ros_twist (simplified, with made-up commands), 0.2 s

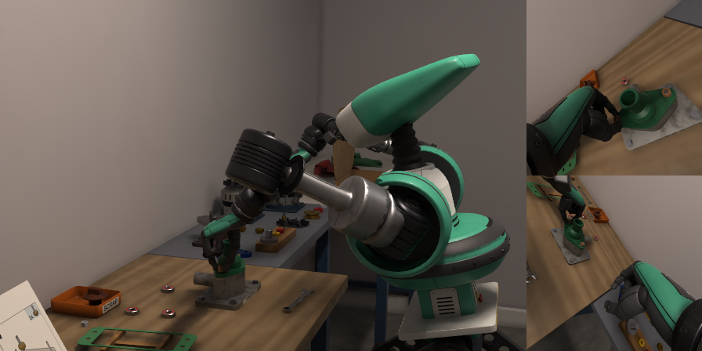R 421 -245 185, -1 2 -100, 86 51 0, 14, tips 15 26 124, 16 67 125, 7 43 74, -10 40 66, -21 39 60. L 487 58 89, 0 0 -100, -100 -6 0, 1, tips 15 -35 124, 16 -58 124, 7 -44 69, -10 -40 61, -21 -39 56. Base. Camera -102 1554 575, 31 -94 -17, -95 -31 1

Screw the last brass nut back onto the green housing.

right_twist: {linear: {x: 0.000, y: 0.000, z: 0.000}, angular: {x: 0.00, y: 0.00, z: 0.00}}
right_gripper: {position: 0.014}
right_thumb: {thumb_x: 0.000, thumb_y: 0.000, thumb_z: 0.000}
right_index: {index_x: 0.000, index_y: 0.000, index_z: 0.000}
right_middle: {middle_x: 0.000, middle_y: 0.000, middle_z: 0.000}
right_ring: {ring_x: 0.000, ring_y: 0.000, ring_z: 0.000}
right_little: {little_x: 0.000, little_y: 0.000, little_z: 0.000}
left_twist: {linear: {x: -0.003, y: 0.000, z: -0.001}, angular: {x: 0.03, y: 0.00, z: -1.96}}
left_gripper: {position: 0.000}
left_thumb: {thumb_x: 0.000, thumb_y: 0.000, thumb_z: 0.000}
left_index: {index_x: 0.000, index_y: 0.000, index_z: 0.000}
left_middle: {middle_x: 0.000, middle_y: -0.001, middle_z: -0.009}
left_ring: {ring_x: 0.000, ring_y: 0.000, ring_z: -0.006}
left_little: {little_x: -0.001, little_y: -0.005, little_z: -0.006}
cmd_vel: {linear: {x: 0.000, y: 0.000}, angular: {z: 0.00}}
